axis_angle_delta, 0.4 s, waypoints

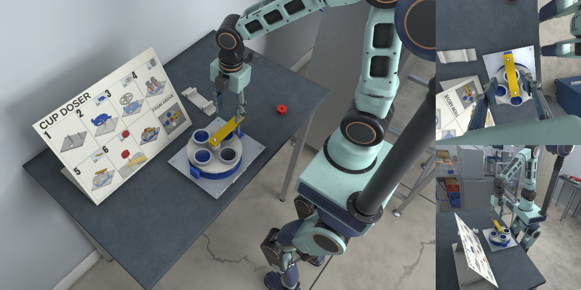R 381 115 164, 0 0 -100, -100 -6 0, 59. Base. Camera -51 682 959, 38 -45 -81, -77 -64 0

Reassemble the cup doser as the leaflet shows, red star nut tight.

position: 0.2 -10.5 -1.8; rotation: 0.04 0.02 1.00 11.4; gripper: 6.1
